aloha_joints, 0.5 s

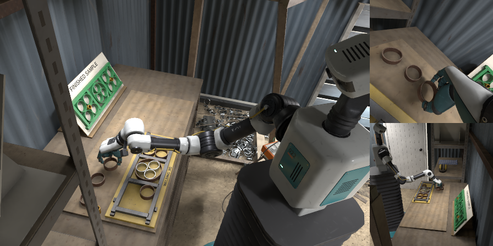R joints 22 25 83 12 -69 18, 548 -441 70, 1 -1 -100, 93 -36 2, 35, tips 15 13 125, 15 82 125, 6 44 67, -10 40 59, -21 40 54. Torso joints 442. Base. Camera 550 323 959, -29 -69 -66, -94 32 9
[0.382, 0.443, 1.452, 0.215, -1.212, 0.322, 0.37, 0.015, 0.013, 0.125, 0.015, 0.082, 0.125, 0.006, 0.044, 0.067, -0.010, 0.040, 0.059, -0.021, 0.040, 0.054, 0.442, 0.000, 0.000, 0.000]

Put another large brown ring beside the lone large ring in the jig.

[0.228, 0.436, 1.792, 0.415, -1.340, 0.077, 0.21, 0.016, 0.031, 0.122, 0.016, 0.065, 0.124, 0.006, 0.045, 0.063, -0.010, 0.042, 0.056, -0.021, 0.041, 0.052, 0.442, 0.000, 0.000, 0.000]
